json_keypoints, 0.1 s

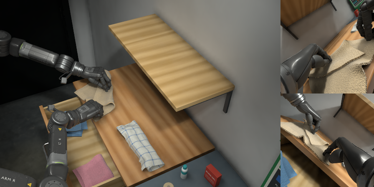R 595 4 795, 52 17 -84, 80 26 55, 0, tips 15 48 122, 23 46 124, 7 50 125, -10 43 56, -22 41 51. L 685 137 800, 43 -31 -85, -69 50 -53, 0, tips 14 -46 124, 24 -47 125, 7 -53 127, -10 -43 56, -22 -42 51. Base. Camera 348 -912 1771, 32 66 -68, 89 -45 -1
{"right": {"points": [532.7, -16.4, 895.7, 587.0, 1.0, 789.6, 603.0, 6.2, 800.6], "thumb": [14.6, 47.5, 121.6], "index": [22.6, 46.0, 124.3], "middle": [7.4, 49.6, 125.4], "ring": [-10.1, 42.7, 56.3], "little": [-21.7, 41.3, 51.3]}, "left": {"points": [633.9, 174.1, 901.9, 678.2, 142.1, 794.6, 692.0, 132.2, 805.1], "thumb": [13.9, -46.4, 124.4], "index": [24.1, -46.9, 124.5], "middle": [7.2, -53.3, 127.1], "ring": [-10.4, -43.0, 55.7], "little": [-21.9, -41.6, 50.6]}, "base": [0.0, 0.0, 0.000]}

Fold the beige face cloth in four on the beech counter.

{"right": {"points": [524.6, -17.7, 894.6, 578.7, -0.9, 788.3, 595.1, 4.4, 799.5], "thumb": [17.3, 61.4, 115.4], "index": [20.0, 36.9, 120.2], "middle": [4.8, 39.6, 119.7], "ring": [-10.3, 42.9, 56.0], "little": [-21.4, 41.4, 52.0]}, "left": {"points": [629.2, 175.1, 901.4, 673.9, 143.3, 794.1, 687.8, 133.2, 804.8], "thumb": [15.7, -57.7, 120.4], "index": [21.7, -41.2, 122.1], "middle": [5.9, -43.7, 122.3], "ring": [-10.6, -43.3, 55.6], "little": [-21.1, -40.8, 51.2]}}
